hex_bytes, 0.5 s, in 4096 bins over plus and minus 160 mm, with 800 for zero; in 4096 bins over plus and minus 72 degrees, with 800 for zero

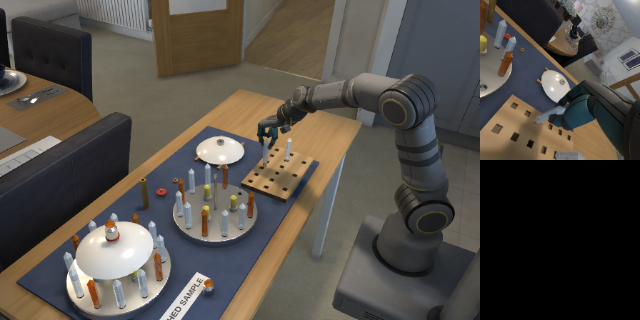R 108 646 978, 0 100 1, -77 0 64, 5, tips 13 27 104, 13 52 105, 5 37 56. Base. Camera 1607, 2 59 81, 100 -4 0

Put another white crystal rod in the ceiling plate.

D4261E84C7F87FC752FFF8008008008008008008018077EC800800800
